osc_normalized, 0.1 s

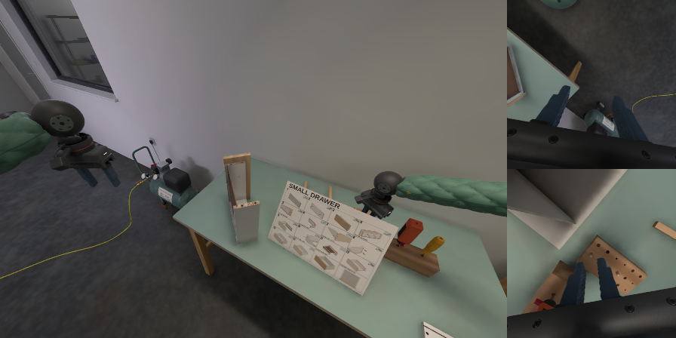R 617 -489 155, 0 1 -100, 94 35 0, 19. L 560 465 424, 0 0 -100, 1 100 0, 62. Base. Camera 146 -1 804, 78 0 -62, 0 -100 0

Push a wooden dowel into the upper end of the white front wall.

[0.004, -0.039, -0.119, -0.012, 0.009, -0.037, 0.66, 0.000, 0.000, 0.000, 0.000, 0.000, 0.000, -0.13, 0.000, 0.000, 0.000]
